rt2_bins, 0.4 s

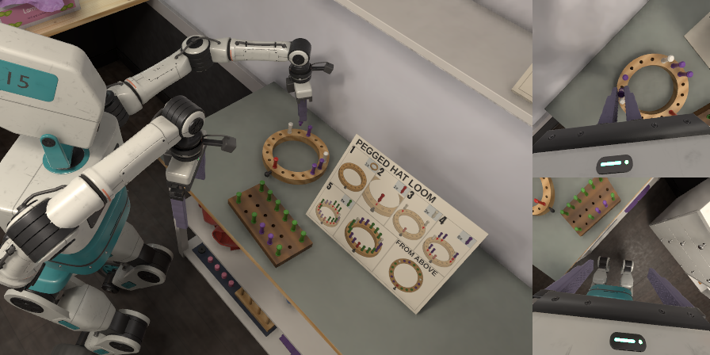R 372 -25 316, 0 0 -100, 0 -100 0, 128. L 577 521 111, 16 5 -99, 31 -95 0, 14. Base. Camera 590 -592 1178, -6 61 -79, 98 19 8

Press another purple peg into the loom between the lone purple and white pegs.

0 128 128 128 128 128 128 0 128 128 101 129 128 128 254 128 128 128
